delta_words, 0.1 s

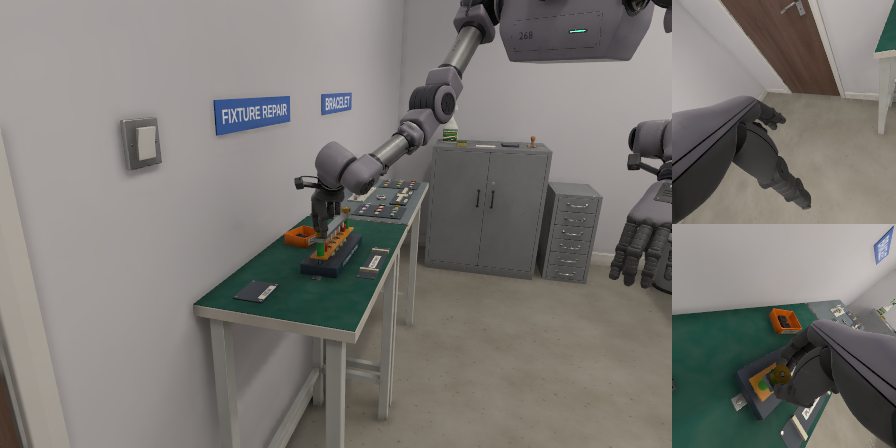R -36 358 1066, 0 100 0, -20 0 98, 21, tips 10 28 124, 22 64 125, 5 64 125, -12 43 56, -28 40 51. L 481 270 645, 0 100 0, 79 0 62, 96, tips 15 12 123, 26 -105 124, 5 -106 125, -16 -106 122, -40 -102 103. Base. Camera 476, 0 30 95, 100 -1 0

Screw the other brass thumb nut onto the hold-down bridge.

R left 1 up 1 near 1 cw 4 close 15t512516496i499491498m500494498r500500500l500500500 L right 0 B500500500
